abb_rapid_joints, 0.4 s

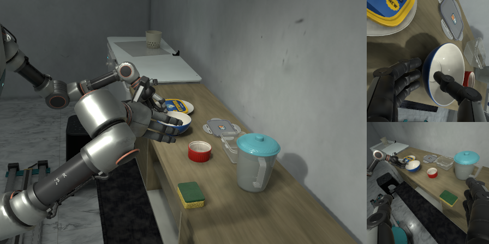R joints 15 56 21 100 -76 82 -121, 525 -414 328, 57 70 -43, 72 -68 -15, 126, tips 0 -75 145, 23 74 147, 0 74 147, -23 74 147. L joints 33 16 -10 86 -144 74 -47, 723 179 70, 61 -36 -71, 32 -71 63, 22, tips 0 19 143, 23 -21 146, 0 -21 146, -23 -21 146. Torso joints 698. Base. Camera 340 -1205 717, 30 85 -43, 95 -30 7
T_ROB_R: MoveAbsJ [15.1,56.3,20.9,99.6,-75.5,81.7,-121.2], vmax, fine, tool0;
T_ROB_R: g_MoveTo 126.1;
T_ROB_R: Set_thumb [0.0,-75.3,145.1];
T_ROB_R: Set_index [23.0,73.6,146.7];
T_ROB_R: Set_middle [0.0,73.6,146.7];
T_ROB_R: Set_ring [-23.0,73.6,146.7];
T_ROB_L: MoveAbsJ [32.8,16.2,-9.5,86.1,-143.6,73.8,-46.7], vmax, fine, tool0;
T_ROB_L: g_MoveTo 22.1;
T_ROB_L: Set_thumb [0.0,19.3,142.6];
T_ROB_L: Set_index [23.0,-20.5,145.5];
T_ROB_L: Set_middle [0.0,-20.5,145.5];
T_ROB_L: Set_ring [-23.0,-20.5,145.5];
Set_torso [698.4];
Set_base [0.0,0.0,0.0];

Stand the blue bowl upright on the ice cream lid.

T_ROB_L: MoveAbsJ [32.0,14.9,-9.3,84.5,-144.6,72.0,-48.0], vmax, fine, tool0;
T_ROB_L: g_MoveTo 13.7;
T_ROB_L: Set_thumb [0.0,16.0,145.2];
T_ROB_L: Set_index [23.0,-14.4,146.6];
T_ROB_L: Set_middle [0.0,-14.5,146.6];
T_ROB_L: Set_ring [-23.0,-14.4,146.6];
